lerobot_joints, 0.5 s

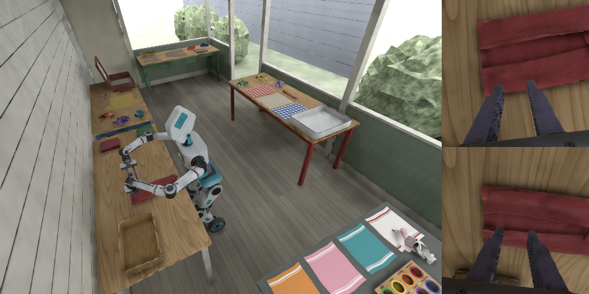R joints 92 29 -83 69 -71 81 -50, 571 -85 128, 0 44 -90, -100 1 0, 36. L joints 89 25 -76 67 100 -88 -48, 572 82 127, -1 -37 -93, -100 0 1, 35. Torso joints 283. Base. Camera 404 1414 1506, -32 -70 -64, -89 45 -5
{"right_j1.pos": 91.9, "right_j2.pos": 29.2, "right_j3.pos": -83.2, "right_j4.pos": 69.2, "right_j5.pos": -71.1, "right_j6.pos": 80.6, "right_j7.pos": -49.9, "right_grip.pos": 28, "left_j1.pos": 88.8, "left_j2.pos": 25.2, "left_j3.pos": -76.0, "left_j4.pos": 67.0, "left_j5.pos": 100.3, "left_j6.pos": -87.6, "left_j7.pos": -47.8, "left_grip.pos": 27, "t1.pos": 283.5, "forward.pos": 0.0, "left.pos": 0.0, "turn_left.pos": 0.0}

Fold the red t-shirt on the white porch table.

{"right_j1.pos": 86.7, "right_j2.pos": 18.3, "right_j3.pos": -84.5, "right_j4.pos": 50.5, "right_j5.pos": -72.6, "right_j6.pos": 78.5, "right_j7.pos": -59.4, "right_grip.pos": 28, "left_j1.pos": 84.6, "left_j2.pos": 12.8, "left_j3.pos": -76.9, "left_j4.pos": 46.1, "left_j5.pos": 97.4, "left_j6.pos": -84.0, "left_j7.pos": -58.2, "left_grip.pos": 27, "t1.pos": 283.4, "forward.pos": 0.0, "left.pos": 0.0, "turn_left.pos": 0.0}
